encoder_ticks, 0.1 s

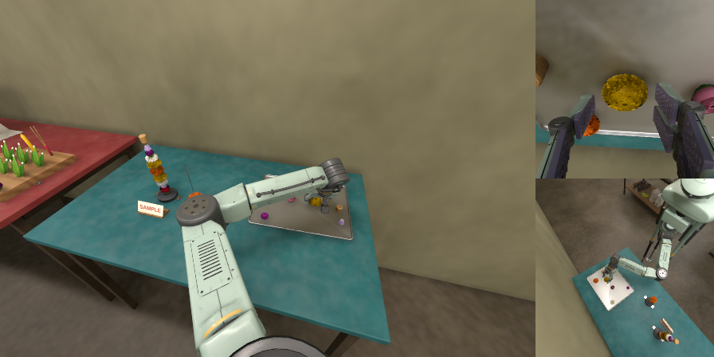R joints -40 81 87 107 -55 -85 -70, 822 -102 42, 50 3 -87, -7 100 0, 63. Torso joints 618. Base. Head 8 39. Camera 241 11 598, 77 10 -63, 13 -99 0
1591,2974,3033,3260,1423,1081,1256,63,618,0,0,2048,2135,2495

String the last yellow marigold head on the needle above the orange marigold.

1590,2965,3042,3260,1435,1087,1255,63,618,0,0,2048,2136,2494
